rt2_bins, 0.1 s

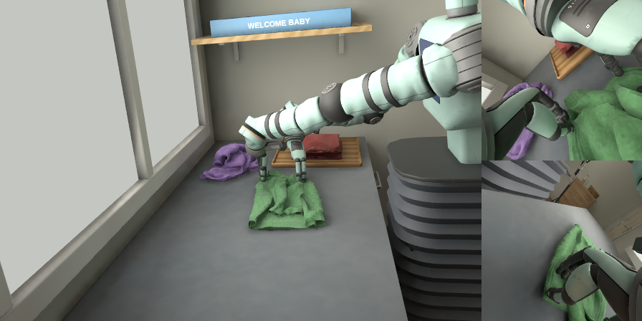R 423 -152 795, 0 0 -100, -14 99 0, 27, tips 12 19 104, 18 59 106, 3 59 105. L 542 -156 798, 0 0 -100, -18 98 0, 0, tips 11 -27 104, 17 -39 104, 6 -40 105. Base. Camera 324 1092 1290, 21 -92 -32, -98 -19 -9

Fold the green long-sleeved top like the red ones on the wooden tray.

0 128 128 128 128 128 128 197 128 129 128 128 127 128 128 128 128 128 128 128 128 128 128 255 128 128 128 128 128 128 128 128 128 128 128 128
